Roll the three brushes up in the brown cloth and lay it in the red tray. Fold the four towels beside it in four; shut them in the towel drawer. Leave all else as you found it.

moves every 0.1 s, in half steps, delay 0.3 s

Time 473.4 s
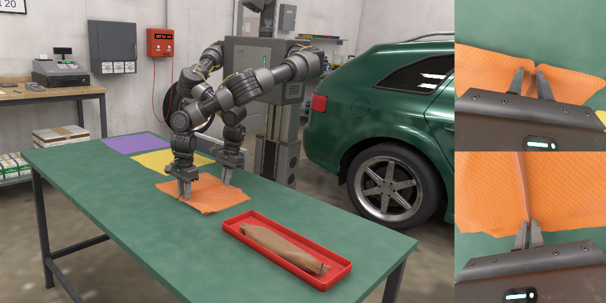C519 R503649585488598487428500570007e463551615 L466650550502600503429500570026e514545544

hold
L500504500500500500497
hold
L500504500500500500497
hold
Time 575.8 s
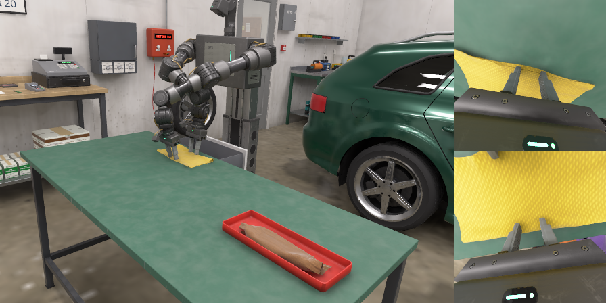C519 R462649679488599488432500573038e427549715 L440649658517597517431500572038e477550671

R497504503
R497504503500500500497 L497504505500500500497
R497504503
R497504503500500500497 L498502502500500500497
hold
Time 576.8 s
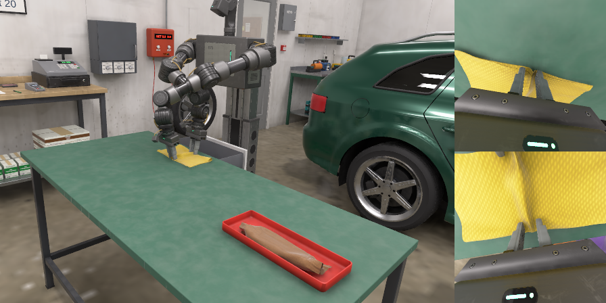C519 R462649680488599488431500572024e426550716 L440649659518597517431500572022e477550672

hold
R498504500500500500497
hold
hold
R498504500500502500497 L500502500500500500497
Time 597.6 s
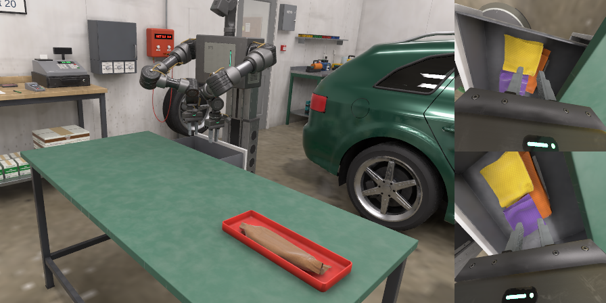C519 R456644750507599488412500452029e398562733 L486644718496600503427500431029e492556658

L500500500 B481500494
B468500489
B456501484
B447501481
B441501480
L500500500 B436501479
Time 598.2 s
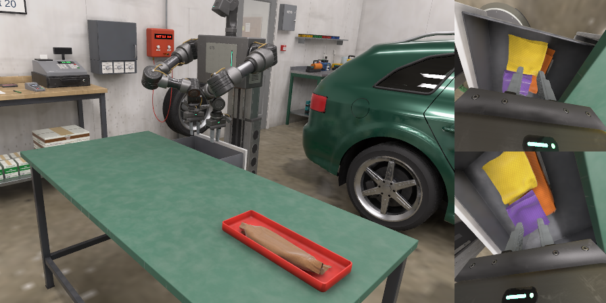C519 R459644755507599488412501453029e401562740 L489644723497600504427500432029e495556664

B433501477
B435501478
R500498502 B439501479
B446501481
B454501484
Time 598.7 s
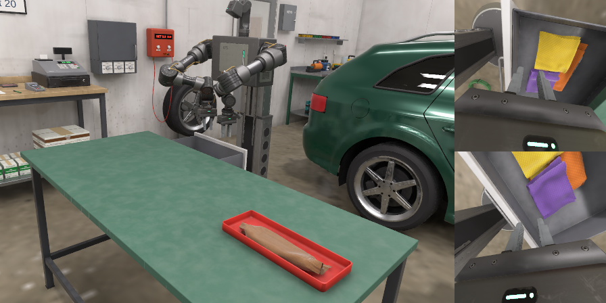C519 R480644787506599487408500461029e423562780 L507644753497600504421500439029e509556695

L497502497502500500500 B465501488
B477500493
B489500498
hold
L497502495
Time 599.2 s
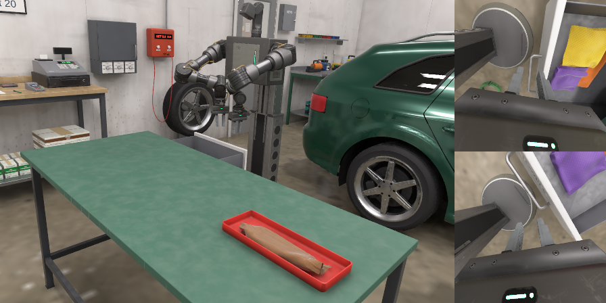C519 R496644808505599486406500466029e435562800 L520644772497600504418499443029e517556711

hold
hold
hold
R502500500498504500500e506494490 L504498499
R501502496498510500496e512488481 L503498493e495486497
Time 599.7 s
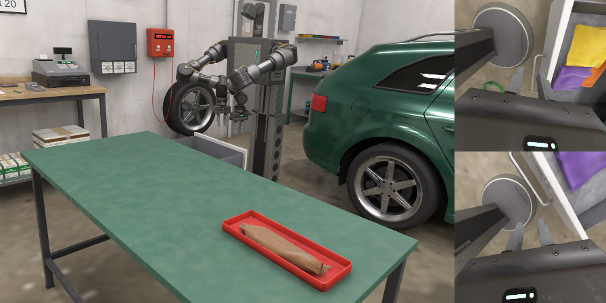C519 R497644809505599487406500467029e437562802 L522644773497600505417500444029e519556713

R501502494496518501500e525480466 L507494486500498500500e498480492
R502504491494526501496e540478457 L510490481
R504508489492534502496e549484453 L517486476500496500500
R505512487492538502500e557496459 L520484469500496500500
R504516483492540502496 L525482464500494500500
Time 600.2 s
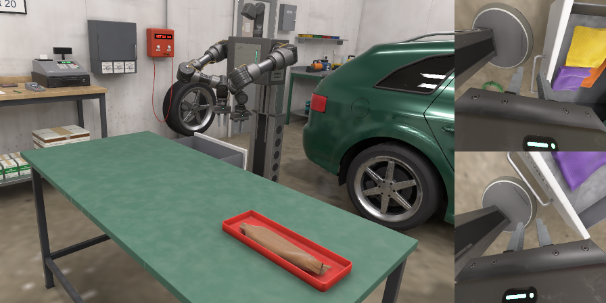C519 R497644809503599484403499475024e441559797 L523643772497600504418500443029e519553711

R502518481492540502500 L525480462500494500500
R502520479490542502496 L526478460500494500500
R504522479491542504500 L526478460500494500500
R504524479491540504497 L526480460500494500500
R503526477493540504500 L526480460500494500500
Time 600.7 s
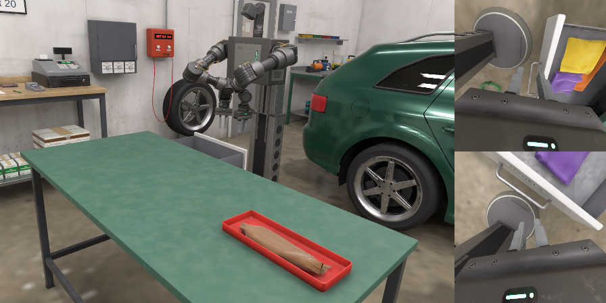C519 R498648805496597478400497507013e454560788 L528639764496600504420500440029e526549702

R503530475492540502497 L526478460500494498500
R502534473490542502500 L526478460500494498500
R504540471490540502500 L524478460500494500500
R505544466490538502497 L526480460500494500500
R502546463492538502500 L525480462500494500500e551468469
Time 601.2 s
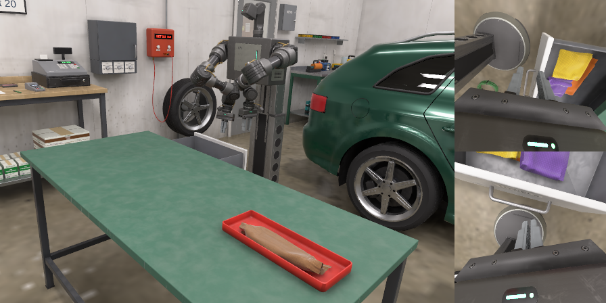C519 R499654799485595474408497540004e464564785 L534634754497600504423500436029e537543693

R498546462492538502500 L523482464e530444477
R492540463491530504500 L519486473500496500500e500420492
R489532468491522504500e503524514 L513488477e482412504
R488520474493510504500e494518518 L509490484e477428509
R488514484497504503500e485518517 L506494489500498500500e484454510
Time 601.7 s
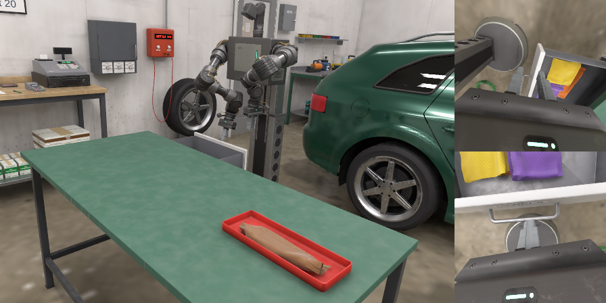C519 R499665791475593474426499568000e468572787 L540629744496600504426500433029e546532686

Re490510510
R497500497
hold
hold
hold
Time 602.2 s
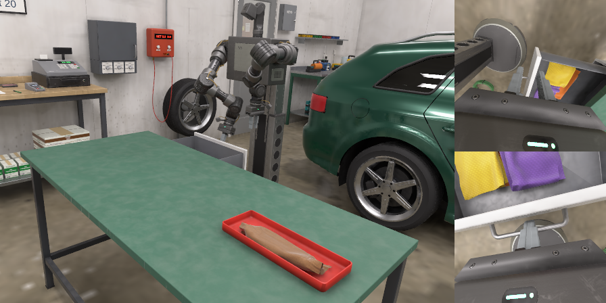C519 R497669786470591472431500573000e467575790 L542627741496600504427499431029e543522687

R492500493498500500500
R484500485497500503500
R467500468493500508500
R453500455492500510500e470502515
R438500440488500513500e456504522
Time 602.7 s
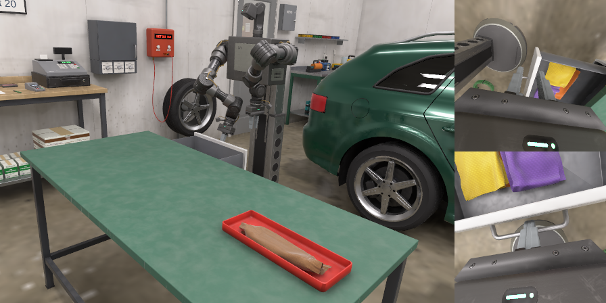C519 R496669785470591471431500572000e467575790 L542627741496600504427500431029e543522687

R433498435486500513500e451508529
R431498435486500513500e454510532
R433498435486500513500e454510534
R433498437486500513500e460506531
R434496439485500516500e466502524
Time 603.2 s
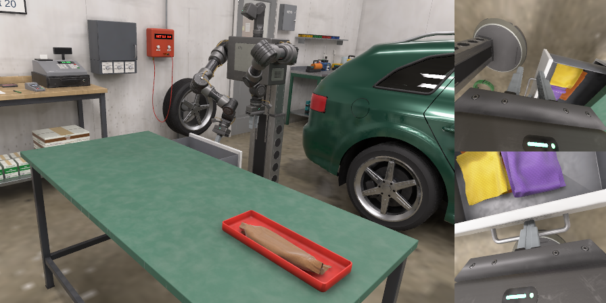C519 R486669776464587466431500572000e460575794 L542627742496600504427500431029e543522687

R433496437485502516500e474494514
R433496437485502516500e479488507
R431496437485500516500e487480495
R433496437485500516500e490480492
R431494437485500516500e491484496
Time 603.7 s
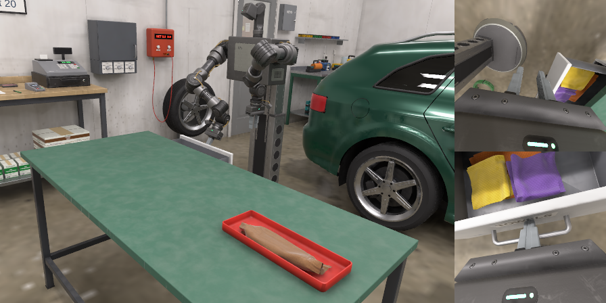C519 R473669763456580458431500572000e451577800 L542627742496600504427500431029e543522687

R433494437485502516500e492490500
R431494437487502515500e495492497
R433494437487502515500e497494497
R434494439487500515500e498498500
R434494439486500513500e498502502
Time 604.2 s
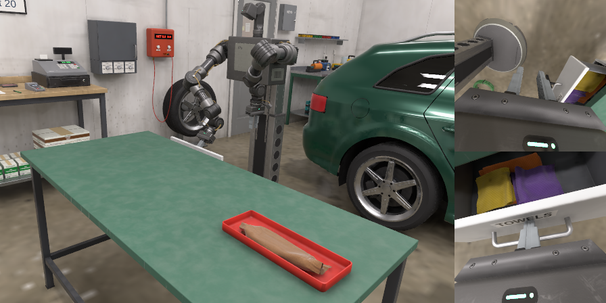C519 R459670750449570451431500572000e448573800 L542627742496600504427500431029e543522687

R434494439486502513500e503506503
R434494441488502513500e505510505
R442494447e503512505
R449494454495500505500e501508506
R459494462e501506504
